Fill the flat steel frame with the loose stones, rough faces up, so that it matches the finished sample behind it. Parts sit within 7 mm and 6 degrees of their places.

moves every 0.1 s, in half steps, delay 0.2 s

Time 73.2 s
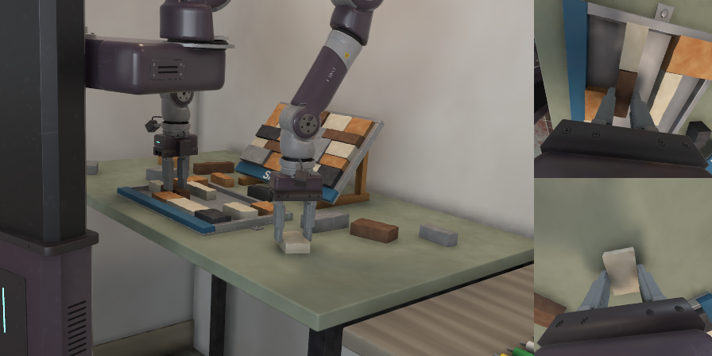C513 R516604558500600500403500477048e538481568 L447599636501600501578499563028e444472634

L498500500
hold
L498498500500500500504
hold
hold
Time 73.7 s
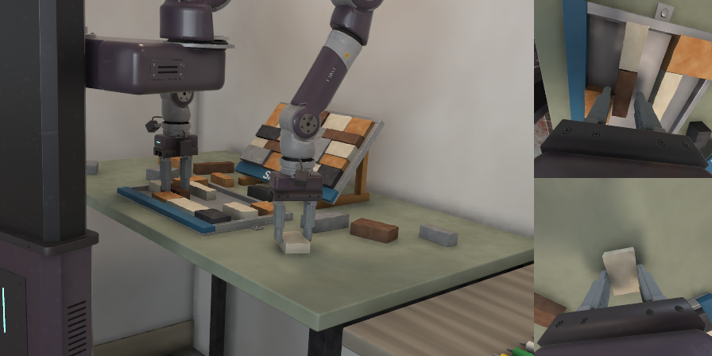C513 R516604558500600500403500477048e538481568 L447599636501600501578499563038e444472634

R496486500 L498488500
R494462504500498500500 L500468504500498500500
R488442527500496500500 L510460525500484500540
R474434558500492500500 L527464558500460500540
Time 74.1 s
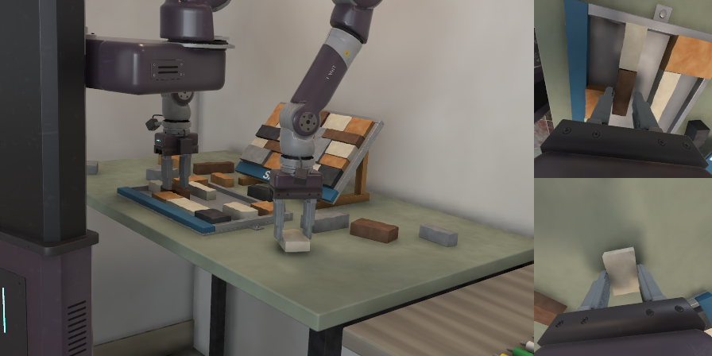C513 R515602559500600500403500477048e538480568 L447597636501600501578499563036e444471634

R463440589500486500500 L538474581498440500528
R457456614500478502500 L541484587498426500500
R454474626502472502500 L541492585500418500500
R454488628502470502500 L540496579502418500500
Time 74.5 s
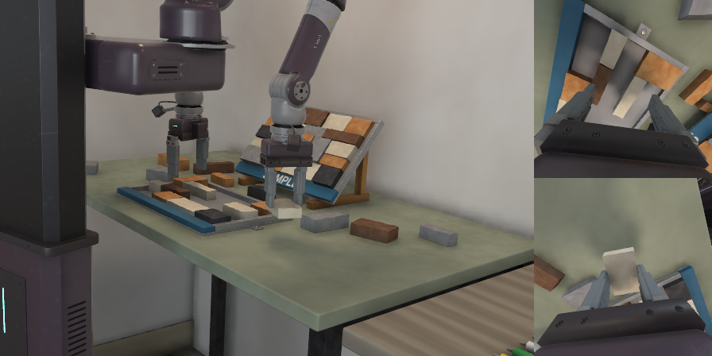C513 R510589574501600499405501469048e527466584 L454591649501600500551500586094e442465638

R454498628502470502500 L540498575502418500500
R454504628502470502500 L540502577500416500500
R457510620502474500500 L540508579500422500500
R462518607502480500500 L540514577502434500500
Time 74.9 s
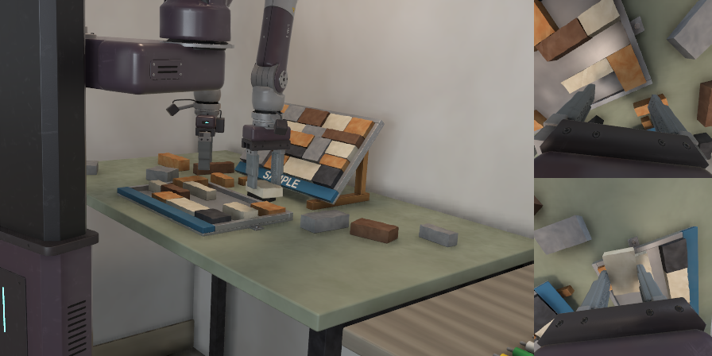C513 R499587602500600499414500449048e502459603 L463591668500600500489500599094e441470645

R470524581502486500500 L533518564502452500500
R484526551502492500500 L523520540502472500500
R492520527 L512516519502488498500
R497510510 L504508506502496498500
